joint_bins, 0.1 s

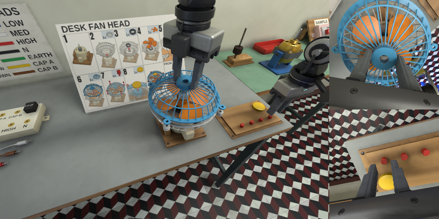R joints 100 62 -108 92 -86 80 8, 463 -357 58, 0 0 -100, -35 94 0, 25. L joints 118 5 -104 82 119 -84 33, 421 -37 202, 0 0 -100, -63 -77 0, 43. Torso joints 360. Base. Head 2 47. Camera 120 3 413, 68 3 -73, 4 -100 0

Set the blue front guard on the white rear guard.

128 128 128 128 128 128 128 58 127 128 128 128 128 129 128 76 128 128 128 128 128 128
